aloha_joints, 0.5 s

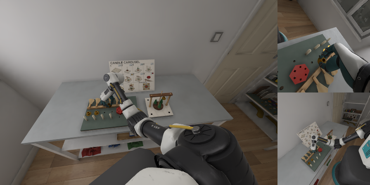R joints 40 0 78 39 -108 -71, 545 -127 105, 1 0 -100, 7 100 0, 13, tips 16 32 124, 24 58 125, 7 62 125, -10 40 61, -21 40 55. Torso joints 361. Base. Head -36 45. Camera 73 -49 683, 56 -42 -72, -59 -81 2
[0.698, 0.003, 1.355, 0.682, -1.883, -1.244, 0.13, 0.016, 0.032, 0.124, 0.024, 0.058, 0.125, 0.007, 0.062, 0.125, -0.010, 0.040, 0.061, -0.021, 0.040, 0.055, 0.361, 0.000, 0.000, 0.000, -0.626, 0.779]

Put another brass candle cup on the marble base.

[0.586, 0.361, 1.532, 1.011, -1.865, -1.095, 0.00, 0.016, 0.042, 0.121, 0.023, 0.054, 0.124, 0.006, 0.057, 0.123, -0.010, 0.042, 0.056, -0.021, 0.042, 0.052, 0.361, 0.000, 0.000, 0.000, -0.625, 0.778]
